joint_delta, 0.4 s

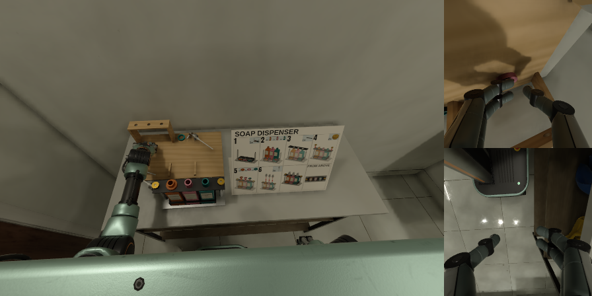R joints -58 31 134 17 -72 22, 129 -303 818, 0 0 -100, 100 0 0, 59, tips 0 -39 145, 12 38 146, -12 38 146. L joints 9 7 79 -15 -40 -91, 634 348 843, 73 26 -63, 1 92 39, 14, tips 0 16 145, 12 -14 146, -12 -15 146. Torso joints 796. Base. Camera 122 -4 1545, 56 -3 -83, -5 -100 0

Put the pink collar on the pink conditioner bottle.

R500500500500500500501t500500500i500501500m500501500 L437509575505486505501t500499500i500499501m500500500 B500500500
